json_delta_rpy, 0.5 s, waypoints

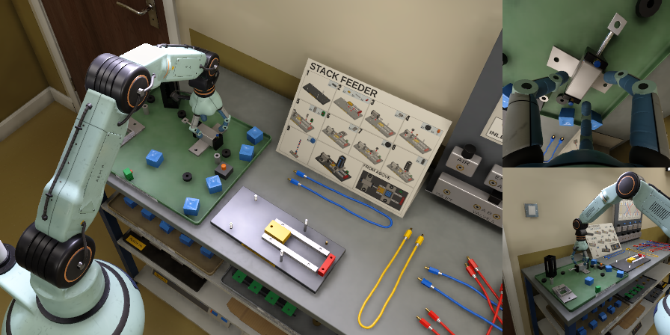R 577 72 963, 0 0 -100, 100 -5 0, 61, tips 0 -39 146, 33 19 146, -34 20 146. Base. Camera -181 -621 2104, 49 35 -80, 57 -82 -1

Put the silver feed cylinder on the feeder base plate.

{"arm": {"position": {"x": 0.1, "y": 0.1, "z": -22.2}, "thumb": {"thumb_x": 0.0, "thumb_y": -0.1, "thumb_z": 0.0}, "index": {"index_x": 0.0, "index_y": 0.1, "index_z": -0.1}, "middle": {"middle_x": -0.2, "middle_y": 0.1, "middle_z": -0.1}}, "base": {"forward": -0.3, "left": 0.1, "turn_left": 0.0}}
